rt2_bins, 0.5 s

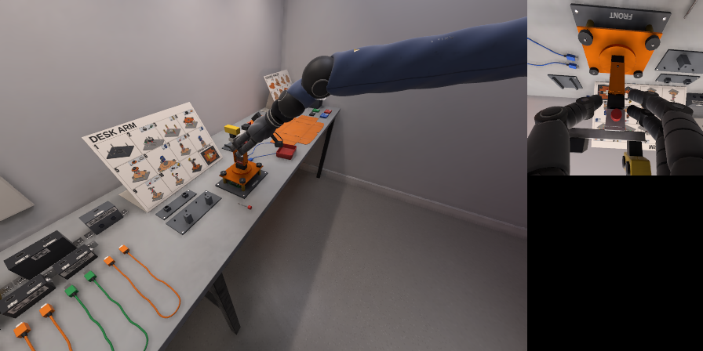R 735 113 951, 32 63 -71, -89 45 0, 42, tips 0 -33 176, 15 31 178, -15 32 178. Base. Head 3 38. Camera 142 0 1283, 78 4 -62, 5 -100 0

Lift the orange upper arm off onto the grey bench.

0 128 129 128 128 128 128 202 128 132 128 128 124 128 128 124 128 128 128 128 128 128
